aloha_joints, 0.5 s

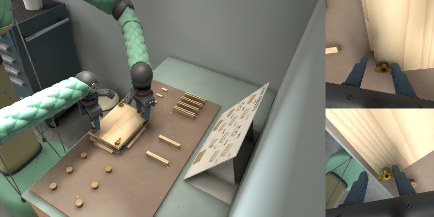R joints 58 23 -94 106 57 -83 21, 581 69 93, 0 0 -100, 91 -42 0, 48. L joints 40 41 -61 99 53 -88 -62, 720 223 93, 1 0 -100, -94 35 -1, 47. Torso joints 933. Base. Camera 1178 -439 888, -35 64 -69, 86 51 3
[0.696, 0.723, -1.057, 1.735, 0.928, -1.527, -1.075, 0.43, 1.010, 0.406, -1.635, 1.845, 0.987, -1.445, 0.361, 0.43, 0.933, 0.000, 0.000, 0.000]

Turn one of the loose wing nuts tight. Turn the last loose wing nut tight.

[0.708, 0.694, -1.011, 1.624, 0.934, -1.534, -0.951, 0.43, 1.017, 0.454, -1.695, 1.942, 0.961, -1.427, 0.202, 0.44, 0.934, 0.000, 0.000, 0.000]
